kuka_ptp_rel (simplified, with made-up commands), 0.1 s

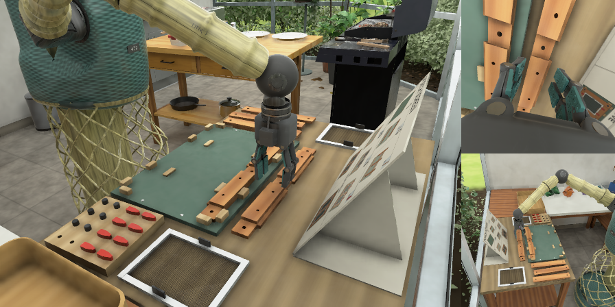R joints 115 28 33 76 -52 -58 -64, 896 -305 65, -1 0 -100, 100 -3 -1, 56. Torso joints 681. Base. Camera 1162 -937 493, -46 75 -48, 87 49 -5

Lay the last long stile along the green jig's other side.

PTP_REL {A1 -0.23, A2 -0.03, A3 -0.03, A4 -0.13, A5 0.00, A6 0.15, A7 -0.06}
